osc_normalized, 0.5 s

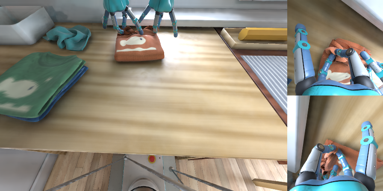R 608 -52 39, 15 8 -99, -93 34 -11, 1, tips 0 -6 120, 81 0 119, 0 9 121, -84 0 118. L 605 85 38, 11 -8 -99, 93 -35 14, 2, tips 0 7 121, 86 0 117, 0 -8 120, -80 0 120. Base. Head 0 56. Camera 148 0 237, 56 0 -83, 0 -100 0

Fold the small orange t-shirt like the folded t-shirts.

[0.084, 0.004, -0.011, 0.000, -0.083, -0.001, 0.49, 0.000, -0.095, 0.020, 0.042, 0.000, -0.030, 0.000, 0.109, 0.034, -0.016, 0.000, -0.010, 0.084, 0.004, -0.014, -0.002, -0.071, 0.001, 0.48, 0.000, 0.097, 0.024, 0.030, 0.000, -0.023, 0.000, -0.110, 0.032, -0.043, 0.000, -0.026, 0.000, 0.000, 0.000, 0.000, 0.000]
